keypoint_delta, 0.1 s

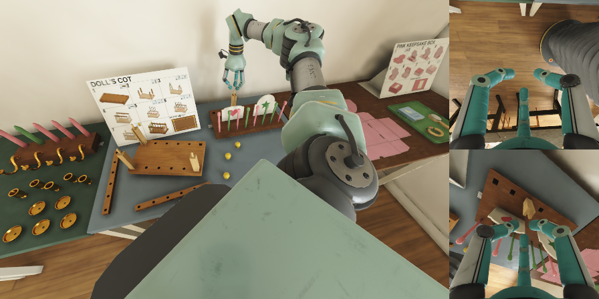R 49 419 686, 1 100 -1, 96 -1 26, 21, tips 0 -19 147, 16 9 147, -16 9 146. L -483 281 -118, 0 100 0, 70 0 72, 38, tips 0 27 147, 23 -14 147, -23 -13 147. Base. Head -46 54. Camera 607, 0 81 58, 100 0 0

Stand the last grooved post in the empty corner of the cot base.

R505511513496500501505499502i499499499m500499499 L500500500503500503497500496t500500500i500500500m500500500 B500500500
